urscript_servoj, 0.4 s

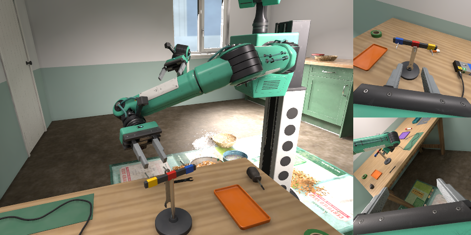R joints 48 23 -36 129 -124 80 31, 512 5 272, 42 75 -50, 75 -60 -27, 110. L joints 94 44 -119 67 56 -113 -48, 625 590 134, -35 84 -42, 92 39 1, 43. Torso joints 586. Camera 629 1113 430, -12 -94 -33, -99 14 -3
servoj([0.8340, 0.3940, -0.6344, 2.2452, -2.1657, 1.3889, 0.5366]) # right
rq_move(0) # right
servoj([1.6327, 0.7751, -2.0694, 1.1736, 0.9805, -1.9760, -0.8329]) # left
rq_move(155) # left
set_torso([0.586])

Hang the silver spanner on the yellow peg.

servoj([1.6217, 0.7977, -2.0701, 1.1719, 0.9675, -1.9509, -0.8371]) # left
